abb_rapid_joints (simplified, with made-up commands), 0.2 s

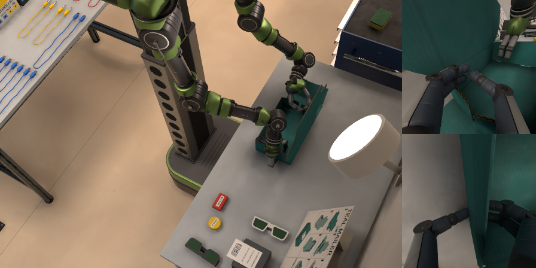R joints -20 3 72 -33 -81 -60, 463 -134 20, 14 13 -98, -1 99 13, 24, tips 0 -7 130, 12 34 130, -12 33 131. L joints 17 5 45 69 -92 -49, 465 99 85, 66 -74 -12, -74 -62 -25, 0, tips 0 8 144, 12 -8 146, -12 -10 146. Torso joints 808. Base. Camera 821 -954 1832, -34 37 -86, 85 51 -12
T_ROB_R: MoveAbsJ [-19.9,2.5,72.0,-33.3,-81.3,-60.2], v10, fine, tool0;
T_ROB_R: g_MoveTo 23.8;
T_ROB_R: Set_thumb [0.0,-7.3,129.5];
T_ROB_R: Set_index [11.5,34.0,130.3];
T_ROB_R: Set_middle [-11.5,33.3,130.6];
T_ROB_L: MoveAbsJ [16.8,4.5,45.1,69.2,-91.9,-49.5], v10, fine, tool0;
T_ROB_L: g_MoveTo 0.0;
T_ROB_L: Set_thumb [0.0,7.7,143.8];
T_ROB_L: Set_index [11.5,-7.5,145.5];
T_ROB_L: Set_middle [-11.5,-10.1,146.4];
Set_torso [807.5];
Set_base [0.0,0.0,0.0];

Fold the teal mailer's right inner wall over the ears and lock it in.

T_ROB_R: MoveAbsJ [-19.4,2.3,71.6,-33.1,-80.0,-60.7], v30, fine, tool0;
T_ROB_R: g_MoveTo 5.7;
T_ROB_R: Set_thumb [0.0,2.1,120.4];
T_ROB_R: Set_index [11.5,20.4,126.2];
T_ROB_R: Set_middle [-11.5,20.7,126.6];
T_ROB_L: MoveAbsJ [16.8,5.4,42.4,69.7,-91.7,-51.5], v60, fine, tool0;
T_ROB_L: g_MoveTo 1.7;
T_ROB_L: Set_thumb [0.0,10.0,144.8];
T_ROB_L: Set_index [11.5,-9.0,146.0];
T_ROB_L: Set_middle [-11.5,-8.5,146.1];
Set_torso [806.6];
Set_base [0.0,-0.1,0.0];
